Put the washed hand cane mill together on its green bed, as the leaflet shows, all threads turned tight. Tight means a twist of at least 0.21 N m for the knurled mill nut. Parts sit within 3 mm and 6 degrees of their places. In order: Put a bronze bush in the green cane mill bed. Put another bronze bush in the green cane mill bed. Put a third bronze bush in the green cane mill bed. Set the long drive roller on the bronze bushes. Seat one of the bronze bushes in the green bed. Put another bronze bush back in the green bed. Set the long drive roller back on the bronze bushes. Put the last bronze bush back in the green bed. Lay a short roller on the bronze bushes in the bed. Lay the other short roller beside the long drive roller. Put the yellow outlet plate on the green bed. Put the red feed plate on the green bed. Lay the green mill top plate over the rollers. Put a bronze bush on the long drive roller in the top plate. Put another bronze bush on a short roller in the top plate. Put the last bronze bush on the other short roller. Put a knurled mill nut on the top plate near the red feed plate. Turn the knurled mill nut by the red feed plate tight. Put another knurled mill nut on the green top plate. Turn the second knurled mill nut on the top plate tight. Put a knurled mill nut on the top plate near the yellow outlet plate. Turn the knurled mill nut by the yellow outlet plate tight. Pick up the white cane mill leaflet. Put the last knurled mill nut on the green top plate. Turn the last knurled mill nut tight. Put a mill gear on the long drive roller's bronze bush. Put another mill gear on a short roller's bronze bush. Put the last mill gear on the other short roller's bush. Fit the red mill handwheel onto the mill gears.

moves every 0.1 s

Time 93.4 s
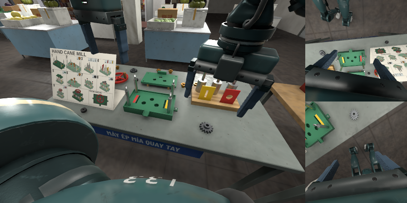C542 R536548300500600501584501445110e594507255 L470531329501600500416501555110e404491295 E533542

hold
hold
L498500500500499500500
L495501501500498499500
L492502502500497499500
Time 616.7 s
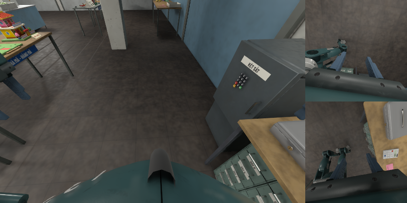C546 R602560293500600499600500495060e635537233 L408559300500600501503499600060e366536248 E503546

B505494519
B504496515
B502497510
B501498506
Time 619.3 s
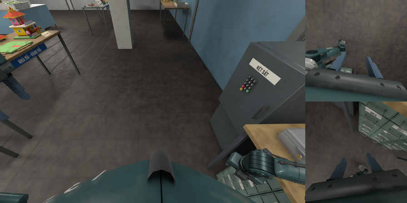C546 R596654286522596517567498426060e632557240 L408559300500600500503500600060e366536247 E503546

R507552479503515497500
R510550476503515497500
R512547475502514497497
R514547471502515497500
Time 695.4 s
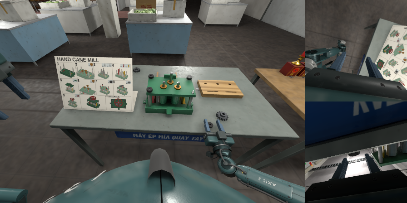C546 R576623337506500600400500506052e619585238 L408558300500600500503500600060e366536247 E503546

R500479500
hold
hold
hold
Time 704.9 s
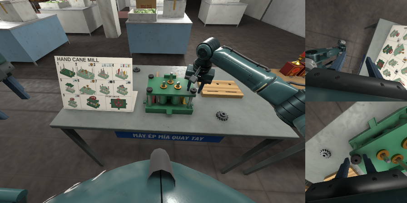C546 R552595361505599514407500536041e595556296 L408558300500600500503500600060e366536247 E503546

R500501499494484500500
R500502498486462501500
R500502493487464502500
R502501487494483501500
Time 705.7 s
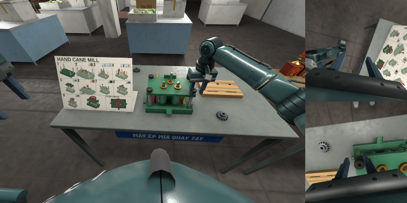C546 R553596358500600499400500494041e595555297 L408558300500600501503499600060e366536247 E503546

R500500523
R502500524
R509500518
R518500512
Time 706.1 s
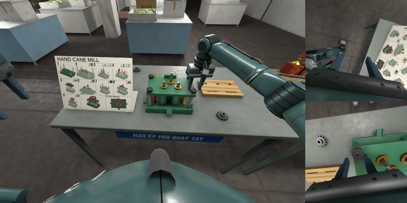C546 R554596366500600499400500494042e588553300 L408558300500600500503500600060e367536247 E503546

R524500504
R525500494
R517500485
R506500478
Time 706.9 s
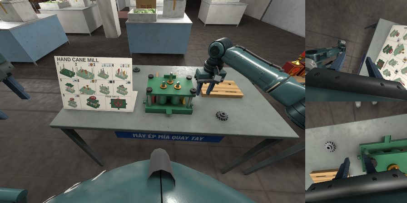C546 R561596355501600500400501495040e600555293 L408558300500600500503500600060e366536247 E503546

R477500497
R478500505
R485501513
R493501521
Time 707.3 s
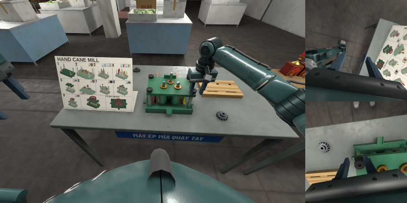C546 R553596358501600499400501494041e595555296 L408558300500600501503499600060e366536247 E503546

R500501524
R502500523
R509500518
R518500512
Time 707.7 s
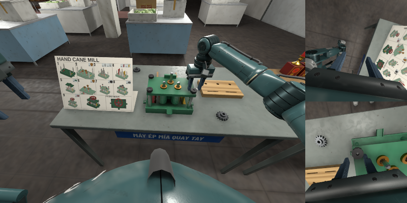C546 R554597366500600499400500494042e588553300 L408558300500600500503500600060e367536247 E503546

R524500503
R525500494
R517500485e521499489
R506500478e521501488
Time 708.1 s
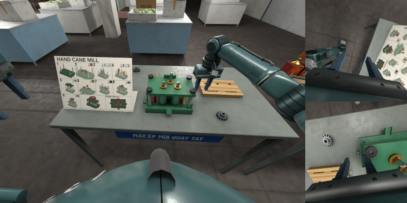C546 R563597363501600500400501496040e593553297 L408558300500600500503500600060e366536247 E503546

R499500476e518505488
R497500477
R490500482
R481500488
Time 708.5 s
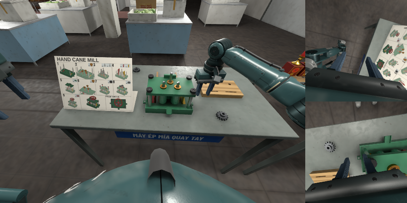C546 R561597355501600500400501495040e600555293 L408558300500600500503500600060e366536247 E503546

R477500497
R478500504
R485500514
R494500521
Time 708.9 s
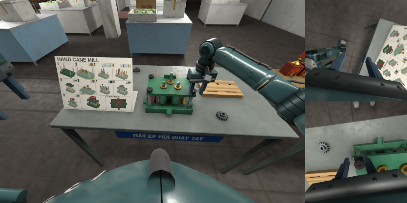C546 R553597358501600499400501494041e595555296 L408558300500600501503500600060e366536247 E503546

R500500523
R501500521
R499500513
R496500501
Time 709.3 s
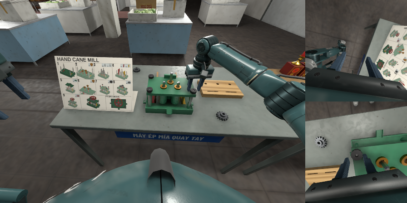C546 R553597364501600499400501495041e588553300 L408558300500600500503500600060e366536247 E503546

R495500492
R498500487
R500500490
hold
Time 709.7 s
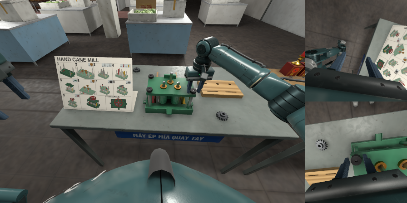C546 R551597360501600500400501495041e591554298 L408558300500600500503500600060e366536247 E503546

hold
hold
hold
R500500500500524500484
R500500500500549500500
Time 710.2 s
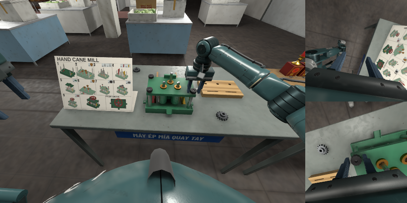C546 R551597360501600499400501508039e591555298 L408558300500600500503500600060e366536247 E503546

R500501500500558499500
R500500500501559499500
R500500500501559499500e499503500
R500500500500559499500
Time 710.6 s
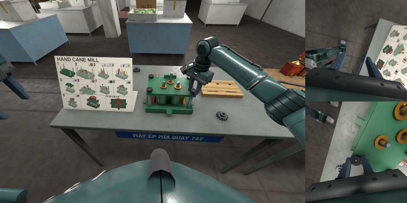C546 R551597360501600500451500587031e590557298 L408558300500600500503500600060e366536247 E503546

R500500500500559500500
R501500500500559499500
R501500500500559499500
R501500499500559499500e498504500
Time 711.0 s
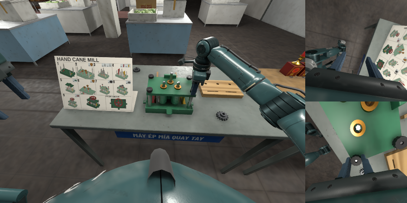C546 R551597360500600500526500597031e588560298 L408558300500600500503500600060e366536247 E503546

R501500499500559499500e501498500
R500500499500559499500
R500500499500558499500e498503500
R500500498500558499500e501499500
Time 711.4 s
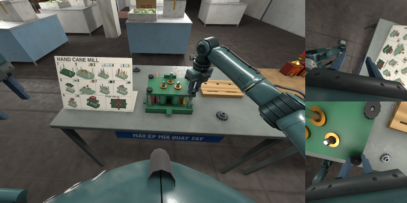C546 R551597361500600500595500532031e588561298 L408558300500600500503500600060e366536247 E503546

R500500498500559499500
R500500498500551499510
R500500498500510499500
R499500498499468499500e503493501
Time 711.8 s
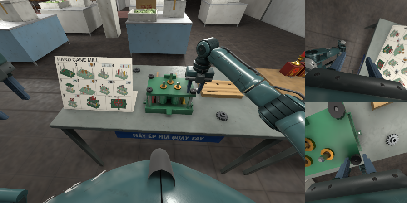C546 R551597360501600500600499493041e588562298 L408559300500600500503500600060e366536247 E503546

R500500500499448500500
R500500501500444500500
R500500500500444501500
R500499500500445501500
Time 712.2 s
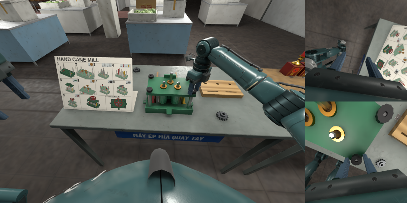C546 R551597360500600500573500569041e590558298 L408558300500600500503500600060e366536247 E503546

R500500500500445500500
R500500500500443500500
R500500500499443500500
R500500500499444500500e503491500
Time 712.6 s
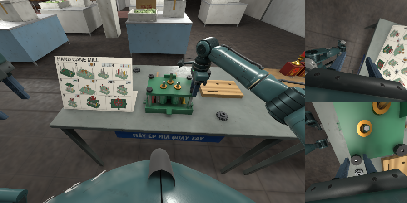C546 R552597360501600500508500600041e590556298 L408558300500600500503500600060e366536247 E503546

R499500500500444501500
R500500500500452501460
R500500500500491500500
R500500500500532500500
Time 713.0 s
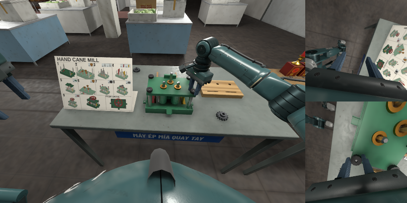C546 R551597360501600500461501592031e591554298 L408558300500600500503500600060e366536247 E503546

R500500500500552500500
R500500499500556499500
R500500499500556499500
R500500499500557499500e499502500
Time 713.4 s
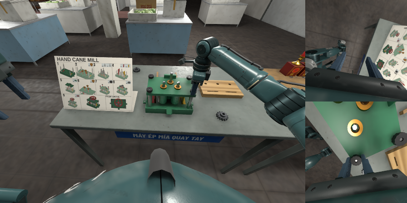C546 R551597360500600499542500591030e590557298 L408558300500600500503500600060e366536247 E503546

R500500499500556499500
R500500499500557499500
R500500499500557499500
R500500500500484500500
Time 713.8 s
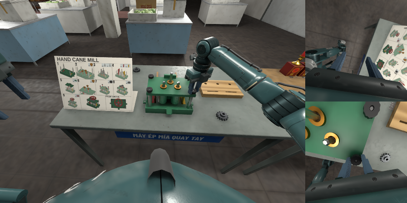C546 R551597360500600500591500541030e589559298 L408558300500600500503500600060e366536247 E503546

hold
hold
hold
hold
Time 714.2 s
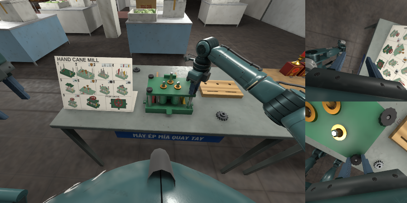C546 R551597361501600500573500568030e590558298 L408558300500600501503500600060e366536247 E503546

R499500500500510500500
R499500500500522500500
R499500500500527500500
R500500500500524500500
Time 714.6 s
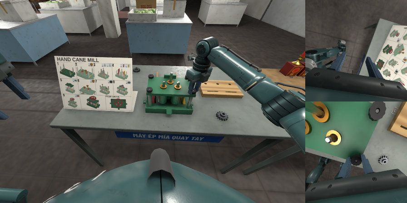C546 R551597361501600500589500547031e589559298 L408558300500600500503500600060e366536247 E503546

R500500500500515500500
R500500499500508500500
hold
hold
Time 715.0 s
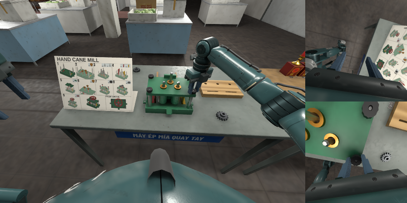C546 R551597361501600500592499539031e589559298 L408558300500600500503500600060e366536247 E503546

R500500499500502500511
hold
R500499500
hold
hold
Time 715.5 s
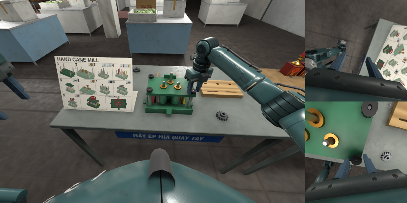C546 R551597360501600500593500537042e589559298 L408558300500600500503500600060e366536247 E503546

hold
R500489500e502492501
R503478500500500500505e505482503
R517470497499501500500e516471499
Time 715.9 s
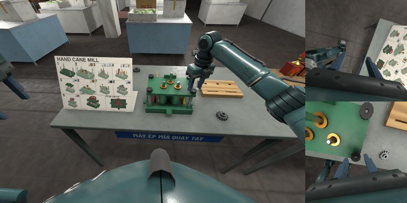C546 R552592360501600500593499537046e590555299 L408558300500600500503500600060e366536247 E503546

R533469494497503500504e523469494
R549475492497504499500e530470487
R558487490496505499500e531479483
R559503489496505499500e528494481
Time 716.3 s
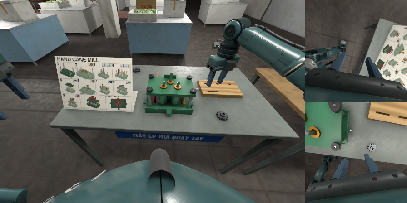C546 R574582357501600495595500531050e602543294 L408558300500600500503500600060e366536247 E503546

R556519489496505499500e523506482
R545537491496505499500e516513486
R533551493496505499500
R524556495496505499500
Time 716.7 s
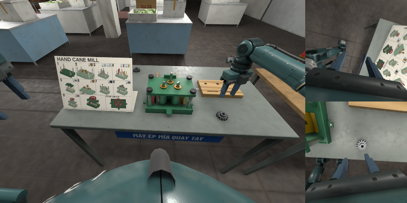C546 R592600353502599488597501524050e609549287 L408558300500600500503500600060e366536247 E503546

R521553496497505499500
R516541496498503499500
R511527497498502499500
R505512499
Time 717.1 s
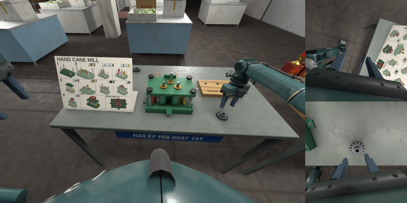C546 R598615351502599484598501519050e609556286 L408558300500600500503500600060e366536247 E503546

R501504500
hold
hold
R501510499
R502521497501500500500
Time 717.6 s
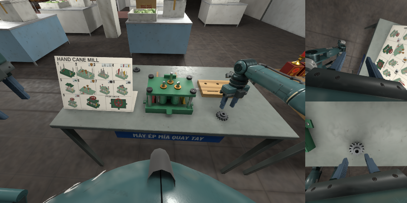C546 R599617351503599485598500519050e609557286 L408558300500600500503500600060e366536247 E503546

R503528496
R503527497
R502524498
R501518498
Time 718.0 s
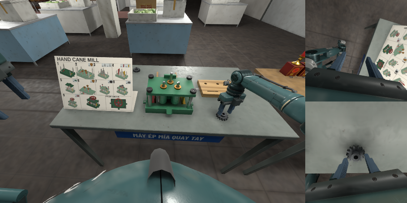C546 R600628350503599485598500519050e608561285 L408558300500600500503500600060e366536247 E503546

R500509499
R500503500
hold
R500500500500500499460
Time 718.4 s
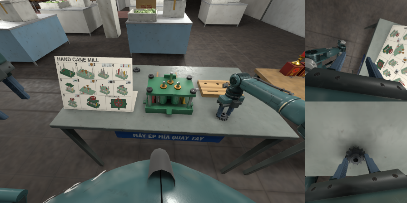C546 R600631350503599485598500519050e607563285 L408558300500600500503500600060e366536247 E503546

R500500500500500499460
R499500500500500500460
R500500500500500500463
hold
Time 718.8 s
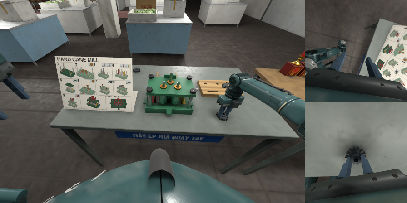C546 R600631350503599485598499519029e607562285 L408558300500600500503500600060e366536247 E503546

hold
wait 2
R499491500500499500500e503493500
R498482501500496500500
R493472503500486500500
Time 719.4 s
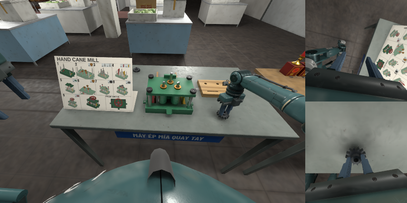C546 R599626350504599486597500525029e608560285 L408558300500600500503500600060e366536247 E503546

R488467504500475500500
R486465505500470501500
R486464506500469501500
R485464506500468500500
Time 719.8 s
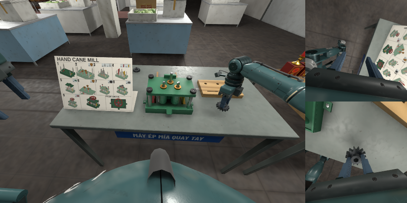C546 R593611352509599489577500564029e609555286 L408558300500600500503500600060e366536247 E503546

R484464506500468500500
R484464506500468500500e498483505
R485464506500468501500e497481507
R485464506500468501500e496483507
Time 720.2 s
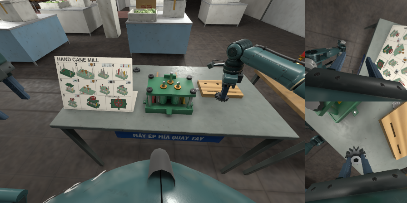C546 R587597355513599494543500590029e608547288 L408558300500600500503500600060e366536247 E503546

R484464506500468500500e495485506
R484464507500468500500e495483505
R484465507500468500500
R482468507500468500500
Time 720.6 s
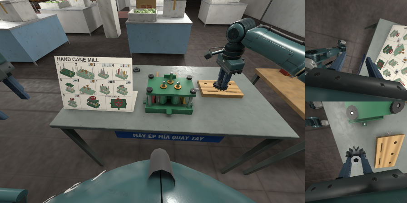C546 R580582357514599501496500600029e606540291 L408558300500600500503500600060e366536247 E503546

R479472507500468500500
R475477509500468501500
R471483510500468501500
R467490511500468500500
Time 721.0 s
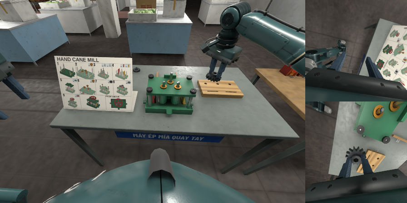C546 R568572362512599507445500583029e600536295 L408558300500600500503500600060e366536247 E503546

R464495512500468500500
R462498512501468500500e481495510
R462500512501468500500
R461500512500468501500
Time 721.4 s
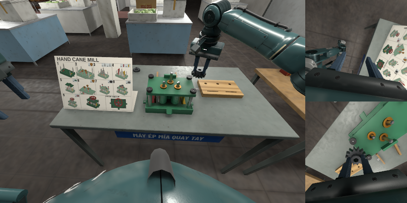C546 R551571367507599513412500548029e591534300 L408558300500600500503500600060e366536247 E503546

R461499512500468501500
R462499512500468500500
R462499512501468500500
R463499511501469500500
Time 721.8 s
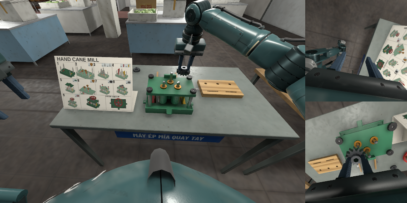C546 R535571372500599514400500502029e579534305 L408558300500600500503500600060e366536247 E503546

R467500509500472500500
R479506506500482500500
R490510503501492501500
R498508501
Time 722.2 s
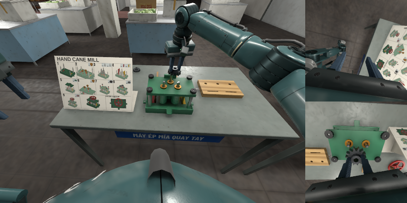C546 R527574374497599514402500479029e571535307 L408558300500600500503500600060e366536247 E503546

R500503499500500500500
R500500499
hold
R500499501
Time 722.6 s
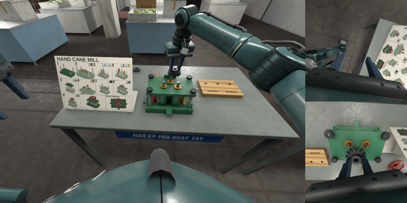C546 R527575374497599514402500480029e571535307 L408558300500600500503500600060e366536247 E503546

R499500506
R497501511
R496502515501499500500
R495503517
